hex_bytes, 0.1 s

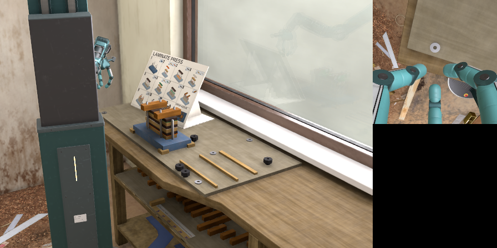R -439 757 2446, 0 100 0, 36 0 -93, 28, tips 0 -23 152, 19 11 152, -19 11 153. Base. Camera 926, 0 37 93, 100 0 0

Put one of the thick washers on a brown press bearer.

800800873800800800CE2800800800800800800800800800800800800
